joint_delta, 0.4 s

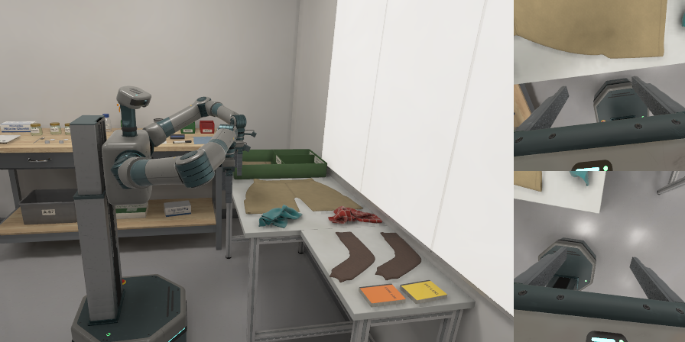R joints 115 55 -93 125 112 -95 71, 458 -268 980, 1 1 -100, 0 -100 -1, 128. L joints 117 33 -107 106 111 -82 68, 567 144 951, 0 0 -100, 0 -100 0, 128. Torso joints 563. Base. Camera 283 -1640 1536, 20 93 -31, 98 -20 4

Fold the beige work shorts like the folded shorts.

R500495499497500497501500 L499501500499500500499500 B542572501
